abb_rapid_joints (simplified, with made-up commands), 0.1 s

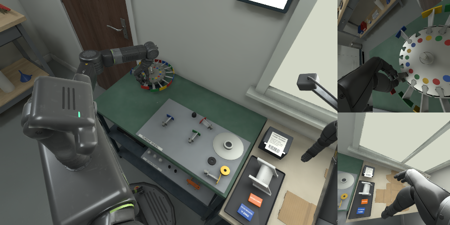R joints 120 45 -71 78 -98 102 -148, 502 -286 541, 0 0 -100, 100 0 0, 96, tips 15 -12 123, 21 106 124, 4 106 125, -13 107 122, -28 104 102. L joints 69 69 -75 75 79 -106 136, 392 527 101, 6 -34 -94, 70 -66 28, 1, tips 14 -38 124, 23 -53 126, 6 -55 125, -10 -42 56, -22 -42 51. Torso joints 341. Base. Camera 101 -289 943, 29 52 -80, 87 -50 -1
T_ROB_R: MoveAbsJ [120.2,44.9,-70.8,78.4,-98.2,102.4,-148.3], v10, fine, tool0;
T_ROB_R: g_MoveTo 96.0;
T_ROB_R: Set_thumb [14.9,-12.0,123.1];
T_ROB_R: Set_index [21.1,105.6,124.2];
T_ROB_R: Set_middle [3.9,106.3,125.3];
T_ROB_R: Set_ring [-12.5,106.7,121.6];
T_ROB_R: Set_little [-28.2,104.4,102.2];
T_ROB_L: MoveAbsJ [69.1,68.9,-74.9,74.9,78.8,-105.7,136.4], v10, fine, tool0;
T_ROB_L: g_MoveTo 0.9;
T_ROB_L: Set_thumb [14.3,-38.3,124.4];
T_ROB_L: Set_index [23.4,-53.5,125.8];
T_ROB_L: Set_middle [5.6,-55.0,125.1];
T_ROB_L: Set_ring [-10.0,-42.5,56.1];
T_ROB_L: Set_little [-21.8,-41.6,51.0];
Set_torso [341.0];
Set_base [0.0,0.0,0.0];

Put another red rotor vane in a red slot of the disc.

T_ROB_L: MoveAbsJ [68.9,68.8,-74.9,74.7,78.7,-105.5,136.3], v10, fine, tool0;
T_ROB_L: g_MoveTo 0.0;
T_ROB_L: Set_thumb [15.8,-53.4,119.2];
T_ROB_L: Set_index [21.5,-44.9,122.6];
T_ROB_L: Set_middle [5.3,-48.3,122.0];
T_ROB_L: Set_ring [-10.1,-42.7,56.0];
T_ROB_L: Set_little [-21.4,-41.6,50.9];
